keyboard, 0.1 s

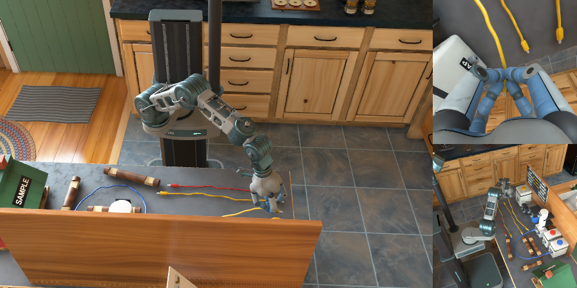R 209 1261 884, 24 95 -20, 95 -18 26, 5, tips 0 -8 157, 12 0 158, 0 15 155, -16 0 155. Base. Camera 1401, 1 73 68, 100 -1 0

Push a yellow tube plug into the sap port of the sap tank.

> d1 f2 i1 e4 l1 x5
